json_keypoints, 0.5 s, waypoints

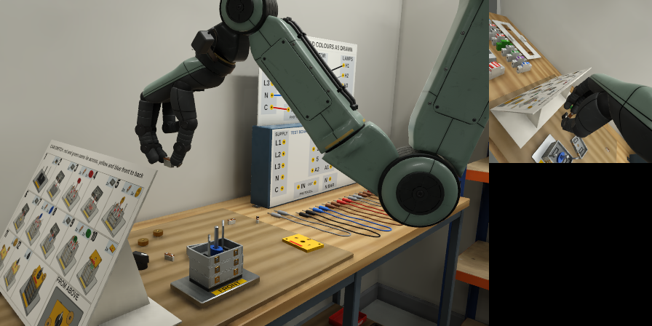R 388 389 287, 3 5 -100, 77 63 6, 20, tips 20 36 148, 31 75 150, 8 75 150, -13 48 77. Base. Camera -263 517 399, 91 -37 -19, -38 -93 2
{"arm": {"points": [383.8, 382.5, 407.0, 372.5, 376.4, 286.1, 403.3, 401.6, 288.5], "thumb": [19.6, 36.3, 148.3], "index": [30.7, 75.0, 149.6], "middle": [7.9, 75.5, 150.4], "ring": [-13.2, 48.5, 76.8]}, "base": [0.0, 0.0, 0.000]}

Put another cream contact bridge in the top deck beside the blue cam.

{"arm": {"points": [417.2, 306.1, 298.2, 401.2, 303.2, 177.8, 428.4, 328.7, 179.4], "thumb": [19.4, 37.5, 148.7], "middle": [7.8, 74.2, 149.7], "ring": [-13.2, 48.5, 76.7]}, "base": [-0.2, 0.0, 0.000]}
